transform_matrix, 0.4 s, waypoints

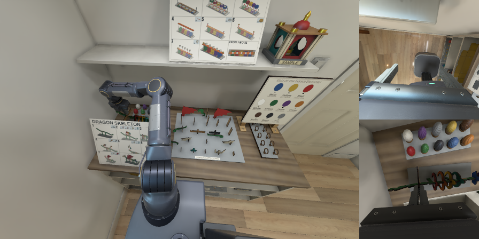R 386 -624 164, -2 -18 -98, -99 11 0, 3. L 410 175 323, 0 0 -100, 0 -100 0, 110. Base. Head -86 49. Camera -22 -79 761, 5 -65 -76, -100 -7 0
right matrix: -0.107 -0.994 -0.022 0.386 -0.978 0.109 -0.177 -0.624 0.178 0.002 -0.984 0.164; gripper: 0.003
left matrix: 1.000 0.000 -0.002 0.410 0.000 -1.000 0.002 0.175 -0.002 -0.002 -1.000 0.323; gripper: 0.110
base: 0.000 0.000 0.000
head: -1.499 0.864

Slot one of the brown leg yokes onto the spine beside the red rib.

right matrix: -0.107 -0.994 -0.022 0.386 -0.978 0.110 -0.177 -0.624 0.179 0.002 -0.984 0.147; gripper: 0.000
left matrix: 1.000 0.000 -0.001 0.410 0.000 -1.000 0.001 0.175 -0.001 -0.001 -1.000 0.323
head: -1.497 0.863
